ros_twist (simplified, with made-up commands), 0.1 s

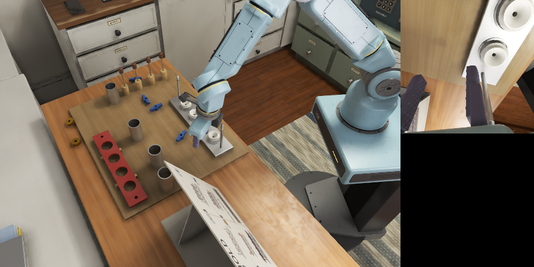R 591 53 954, 9 -6 -99, -53 -85 0, 52. Camera 640 693 1703, -4 -64 -76, -100 8 -2

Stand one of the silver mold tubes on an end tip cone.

twist: {linear: {x: 0.160, y: 0.167, z: 0.035}, angular: {x: -0.18, y: -0.31, z: -0.01}}
gripper: {position: 0.052}
